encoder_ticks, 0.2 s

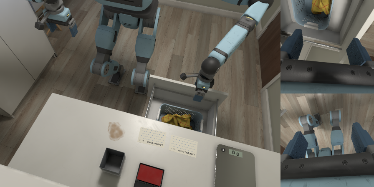R joints 90 37 -81 119 -86 98 -98, 471 -132 1077, 0 0 -100, 0 -100 0, 94. L joints 55 84 -76 111 75 -65 -61, 475 539 865, 14 0 -99, -99 1 -14, 94. Torso joints 279. Camera 1034 361 1659, -50 -11 -86, -26 96 3
3066,2469,1127,3401,1069,3161,935,94,2676,3002,1186,3306,2900,1308,1356,94,279

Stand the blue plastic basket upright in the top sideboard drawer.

done
